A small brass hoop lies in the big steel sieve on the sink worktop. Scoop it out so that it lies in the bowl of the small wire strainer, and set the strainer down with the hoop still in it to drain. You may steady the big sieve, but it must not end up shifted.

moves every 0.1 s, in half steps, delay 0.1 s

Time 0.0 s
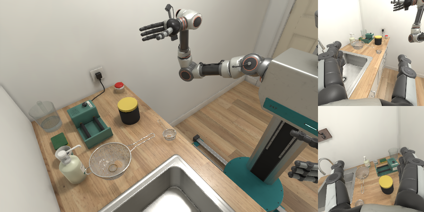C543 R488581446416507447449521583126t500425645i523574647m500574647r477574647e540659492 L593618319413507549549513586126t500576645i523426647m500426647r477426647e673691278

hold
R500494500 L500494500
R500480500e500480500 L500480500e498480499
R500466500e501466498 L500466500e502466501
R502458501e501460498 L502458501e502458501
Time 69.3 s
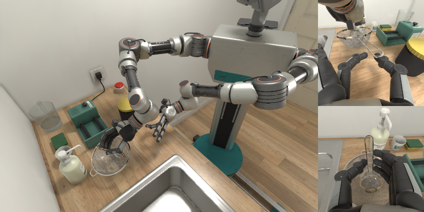C543 R438660354424549458445487583012t500483645i523514646m500512646r477512646e459602454 L479664392409528468467500594013t500516644i523398629m500485647r477397629e590604368

R503504502496500507500
R507504504497500505500
R507502504498500503500
R505500503
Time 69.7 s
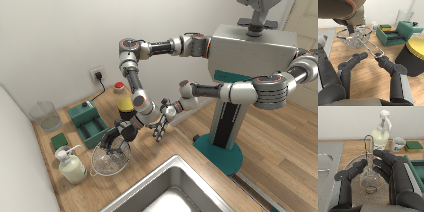C543 R439660355422545456445486583012t500483645i523514646m500512646r477512646e459603454 L479664392409528469467500594015t500517645i523398629m500485647r477397629e590604368

R505500503
R507500504t500525488i500487495m500486494r500485493
Rt500524489
Rt500523489i500488495m500487494
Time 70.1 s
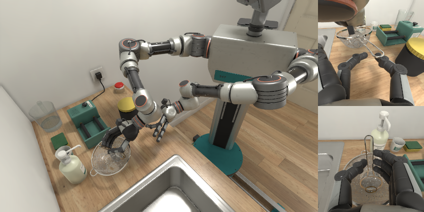C543 R440660355422544455445486583012t500483645i523514646m500512646r477512646e459603454 L479664392409528469467500594015t500517645i523398629m500485647r477397629e590604368

Rt500526487i500486494m500485493r500484492 Lt500499500
Rt500523489i500488495m500487494r500486493
Rt500528486i500486494m500484493r500483492
R502500501t500531483i500484493m500483492r500482491
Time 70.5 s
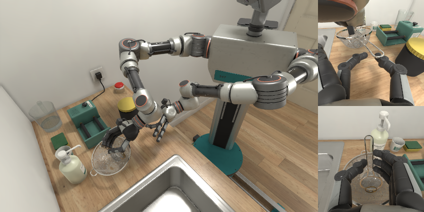C543 R440660356422544456445486583012t500483645i523513646m500512645r477511646e459603454 L479664392409528469467500594014t500517645i523398629m500485647r477397629e590604368

R503498502
hold
R502498501501500498500t500528485i500485494m500484493r500483492
R500496500502500497500t500523490i500488496m500487495r500486494
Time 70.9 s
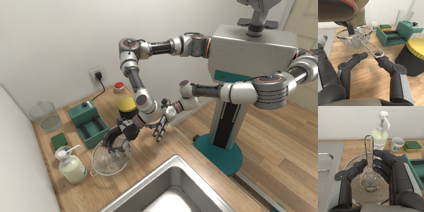C543 R441660356422544456445486583012t500483644i523513646m500512645r477511646e459602454 L479664392409528469467500594014t500516645i523398629m500485647r477397629e590604368

R500496500502500497500t500521491i500489496m500488495r500487494
R500498500502500497500
R500498500
hold
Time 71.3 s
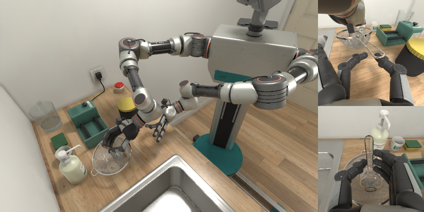C543 R441659356423546456445486582012t500482645i523513646m500512646r477511646e459602455 L479664392409528468467500594014t500516645i523398629m500485647r477397629e590604368

Lt500501500
R498500499
R492502494503502495500 L503500502
R487504491504502491500e503490495 L507502504501500498500
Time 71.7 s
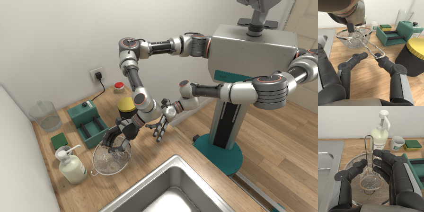C543 R440659356423547457445486582012t500482645i523513646m500512646r477511646e459602455 L479664392409528468467500594014t500517645i523398629m500485647r477397629e590604368

R491508496501502491500e501496498 L509516508502500494500
R494510506499502494500t500524489i500488495m500487495r500486494 L513532513504500491500e498518499
R494514508496502495500t500522490i500489495m500488495r500487494 L515538517505500489500e504534491
R497512508496502495500 L516538516503500488500
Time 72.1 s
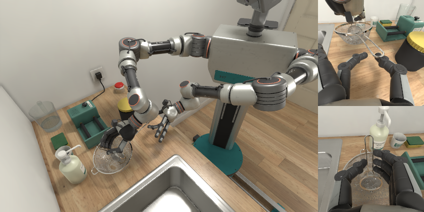C543 R438661356425552458446489583012t500482645i523513646m500512646r477511646e459602454 L481669394411534469467500594015t500517645i523398629m500485647r477397629e590605368

R500508507497500498500 L512536511502500489500
R503506509494500501500 L510536509503500492500
R505504511494500501500 L509536511504500491500
R506502509494500501500 L508534510504500491500e499526497
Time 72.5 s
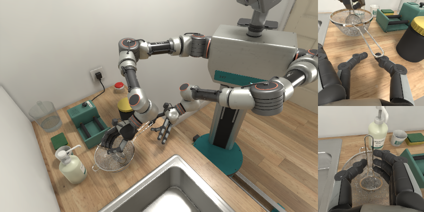C543 R439663357426551457446493584012t500482645i523513646m500512646r477511646e458603457 L484677397414541470467500594015t500517645i523398629m500485647r477397629e589610368

R506500509494500501500 L507532507503500492500e506536492
R506500509495500504500 L508530506503500492500e505530496
L505516503
hold
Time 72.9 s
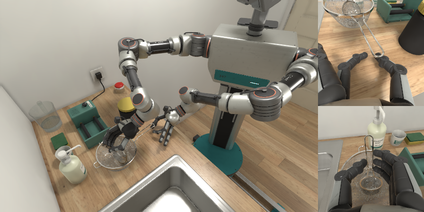C543 R440663359425548455446495584012t500482645i523513646m500512646r477511646e458603459 L485684398416547471467500594015t500517645i523398629m500485647r477397629e590616367

hold
hold
hold
L500500500
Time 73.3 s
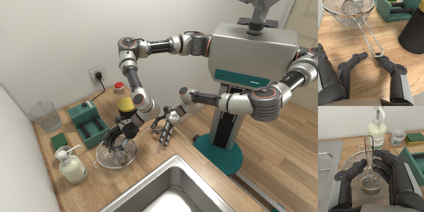C543 R440663359425548455446495584012t500482645i523513646m500512646r477511646e458603458 L486684398417547471467500594015t500517645i523398629m500485647r477397629e590617367

R501498496501500503500
R498496489499502509500
R494496484498502513500
R493500486498502511500
R493504493496500507500
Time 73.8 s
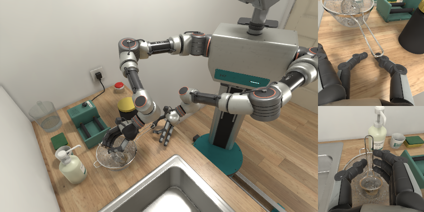C543 R439662357422543455447492585012t500482645i523513646m500512646r477511646e459603455 L486684398416547471467500594015t500517645i523398629m500485647r477397629e590617367

R497506498
R499504504
R501502513
R505502518
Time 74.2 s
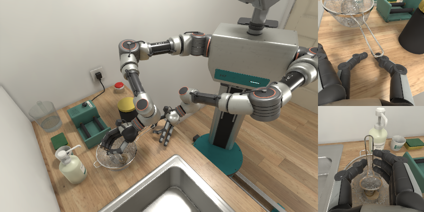C543 R438663356420540454448492585012t500482645i523513646m500512646r477511646e459604454 L486684398416547471467500594015t500517645i523398629m500485647r477397629e590617367

R505500518
R501498513
R501494503
R495490489
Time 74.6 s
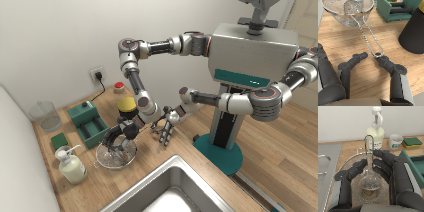C543 R439663360421540454447493585012t500482645i523513646m500512646r477511646e458604457 L486684398416547471467500594015t500517645i523398629m500485647r477397629e590617367

R485488480499500502500
R480492477498500503500
R477496480498500503500
R483500486498500503500
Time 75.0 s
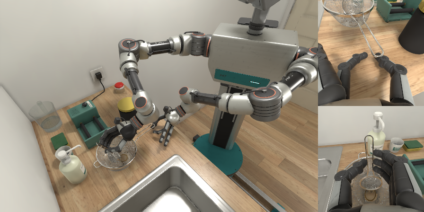C543 R436661356420539454448493585012t500482645i523513646m500512646r477511646e458604455 L486684398416547471467500594015t500517645i523398629m500485647r477397629e590617367

R492506494
R497506498
hold
hold
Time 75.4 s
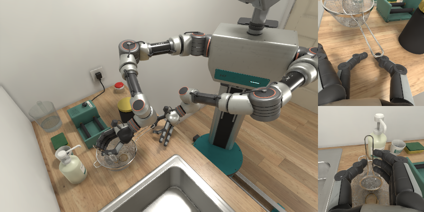C543 R434662354419537454448493585012t500482645i523513646m500512646r477511646e459605454 L486684398416547471467500594015t500517645i523398629m500485647r477397629e590617367

hold
R500500500498498499500
R501500498497496498500
R500502500
R498504499501500498500
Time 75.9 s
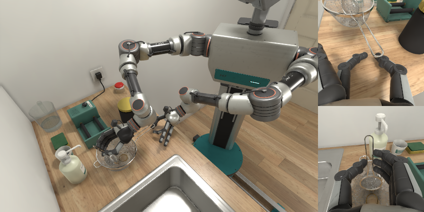C543 R434662354421537452446494584012t500482645i523513646m500512646r477511646e459605455 L486684398416547471467500594015t500517645i523398629m500485647r477397629e590617367

hold
hold
hold
hold
R501500503
